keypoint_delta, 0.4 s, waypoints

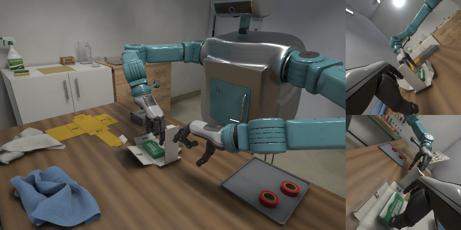R -52 346 607, -1 100 -1, 56 0 -83, 48, tips 15 5 124, 15 92 126, 6 44 74. L 51 320 484, -40 87 29, 71 49 -50, 51, tips 15 -2 124, 15 -92 125, 6 -44 74. Base. Camera 408, 1 40 91, 100 -3 0

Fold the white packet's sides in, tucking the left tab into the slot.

R514491535477497480475497489t500502500i500497500m500500501 L500520500503502498496498503t500499500i500500500m500501500
